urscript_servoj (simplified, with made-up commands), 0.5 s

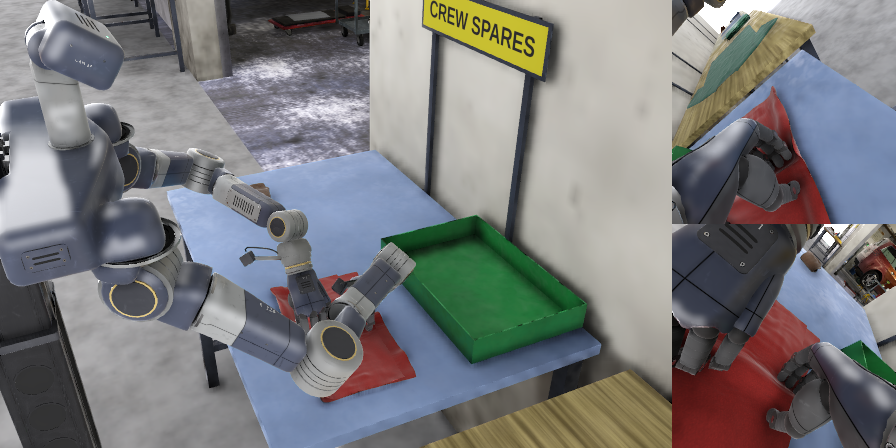R joints 22 60 -80 62 90 -62 -59, 527 -13 815, 1 0 -100, 3 100 0, 36, tips 14 17 124, 21 70 125, 4 68 125, -12 63 122, -28 71 109. L joints 34 62 -101 93 82 -50 -37, 391 -11 815, 1 0 -100, 2 100 0, 27, tips 14 -22 125, 21 -65 125, 4 -63 125, -13 -60 122, -28 -62 109. Torso joints 570. Base. Camera 42 -1022 1724, 33 79 -51, 91 -40 -2
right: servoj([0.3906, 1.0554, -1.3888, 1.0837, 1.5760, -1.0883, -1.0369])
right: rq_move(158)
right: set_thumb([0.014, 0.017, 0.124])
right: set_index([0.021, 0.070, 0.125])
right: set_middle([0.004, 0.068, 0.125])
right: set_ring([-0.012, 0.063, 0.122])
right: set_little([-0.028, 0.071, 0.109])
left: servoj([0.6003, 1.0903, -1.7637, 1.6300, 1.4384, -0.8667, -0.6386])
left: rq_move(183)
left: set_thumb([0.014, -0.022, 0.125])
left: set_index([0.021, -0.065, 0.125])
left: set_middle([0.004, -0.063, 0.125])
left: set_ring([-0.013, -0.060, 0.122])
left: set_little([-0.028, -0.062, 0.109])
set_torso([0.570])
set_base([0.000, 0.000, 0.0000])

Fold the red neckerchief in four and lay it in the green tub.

right: servoj([0.3886, 1.0482, -1.3913, 1.0716, 1.5755, -1.0860, -1.0476])
right: rq_move(177)
right: set_thumb([0.015, 0.018, 0.124])
right: set_index([0.021, 0.063, 0.125])
right: set_middle([0.004, 0.060, 0.125])
right: set_ring([-0.012, 0.051, 0.121])
right: set_little([-0.028, 0.060, 0.110])
left: servoj([0.6031, 1.0802, -1.7696, 1.6184, 1.4421, -0.8627, -0.6544])
left: rq_move(230)
left: set_thumb([0.015, -0.033, 0.124])
left: set_index([0.021, -0.057, 0.125])
left: set_middle([0.004, -0.054, 0.125])
left: set_ring([-0.013, -0.050, 0.122])
left: set_little([-0.028, -0.052, 0.109])
set_torso([0.569])
set_base([0.000, 0.000, -0.0002])
